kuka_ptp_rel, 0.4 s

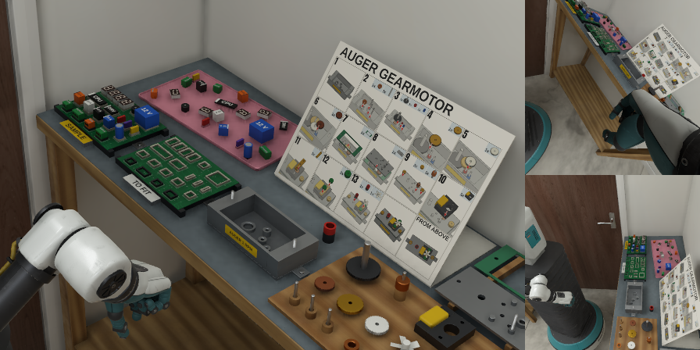R joints -14 8 144 28 -97 -24, 302 -176 113, 0 0 -100, 77 64 0, 12, tips 15 27 124, 15 65 125, 6 44 74, -10 40 66, -22 39 59. Torso joints 447. Base. Camera 9 -1054 1039, 40 71 -58, 89 -45 6

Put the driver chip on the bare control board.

PTP_REL {A1 0.22, A2 -0.27, A3 -0.15, A4 -0.17, A5 -0.22, A6 -0.18}
GRIP(12.3)
SET_base({forward 15.7, left 6.7, turn_left 4.45})
